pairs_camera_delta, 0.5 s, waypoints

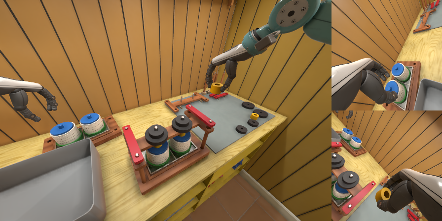R 185 -88 401, 0 81 59, -61 -47 64, 31, tips 15 23 124, 21 68 125, 4 69 125. L -409 6 372, 0 81 59, 1 59 -81, 44, tips 15 -18 124, 21 -77 125, 4 -77 125. Base. Head -8 36. Camera 478, 0 -81 -59

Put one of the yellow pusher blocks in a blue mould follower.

R: position x=+0 y=+0 z=+0 grip=-14 thumb thumb_x=+1 thumb_y=+11 thumb_z=-2 index index_x=+0 index_y=-6 index_z=-1 middle middle_x=+0 middle_y=-3 middle_z=-1 | L: position x=-1 y=+0 z=+1 grip=+1 thumb thumb_x=+0 thumb_y=+0 thumb_z=+0 index index_x=+0 index_y=+0 index_z=+0 middle middle_x=+0 middle_y=+0 middle_z=+0 | base forward=-2 left=+9 turn_left=+5.2
